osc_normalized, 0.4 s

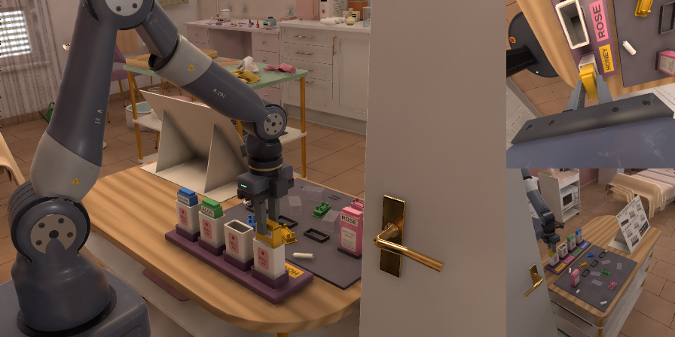R 433 -138 146, 0 0 -100, 100 -9 0, 23. Base. Camera -258 -742 647, 68 63 -38, 66 -75 -5

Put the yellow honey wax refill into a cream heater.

[0.000, -0.001, -0.082, 0.000, 0.000, 0.000, 1.00, 0.000, 0.000, 0.000]
